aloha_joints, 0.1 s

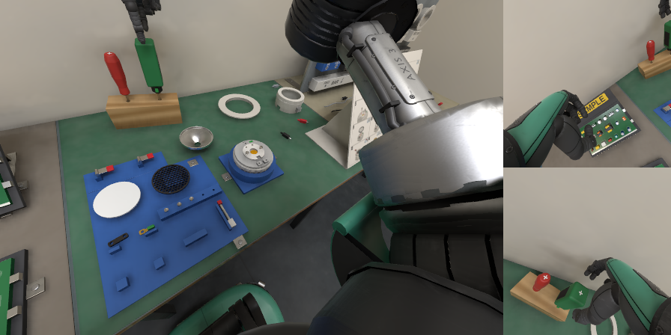R joints 126 19 -101 53 81 -74 49, 736 -141 1027, 0 0 -100, 97 -23 0, 68, tips 15 5 124, 24 89 125, 6 88 125, -10 40 66, -21 39 60. L joints 136 63 -88 103 87 -88 40, 544 265 1102, 1 0 -100, -100 0 -1, 6, tips 18 -32 107, 18 -62 108, 7 -43 74, -10 -40 66, -21 -39 60. Torso joints 152. Base. Head -35 39. Camera 175 -49 1185, 46 -45 -77, -56 -82 14
[2.381, 1.099, -1.538, 1.794, 1.522, -1.531, 0.694, 0.06, 0.018, -0.032, 0.107, 0.018, -0.062, 0.108, 0.007, -0.043, 0.074, -0.010, -0.040, 0.066, -0.021, -0.039, 0.060, 2.200, 0.328, -1.762, 0.930, 1.415, -1.297, 0.857, 0.71, 0.015, 0.005, 0.124, 0.024, 0.089, 0.125, 0.006, 0.088, 0.125, -0.010, 0.040, 0.066, -0.021, 0.039, 0.060, 0.152, 0.000, 0.000, 0.000, -0.611, 0.681]

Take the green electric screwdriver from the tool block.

[2.381, 1.098, -1.538, 1.793, 1.521, -1.531, 0.694, 0.07, 0.018, -0.032, 0.107, 0.018, -0.062, 0.108, 0.006, -0.043, 0.074, -0.010, -0.040, 0.066, -0.021, -0.039, 0.060, 2.190, 0.343, -1.767, 0.956, 1.404, -1.290, 0.882, 0.71, 0.015, 0.006, 0.124, 0.024, 0.089, 0.125, 0.006, 0.089, 0.125, -0.010, 0.040, 0.066, -0.021, 0.039, 0.060, 0.152, 0.000, 0.000, 0.000, -0.611, 0.681]
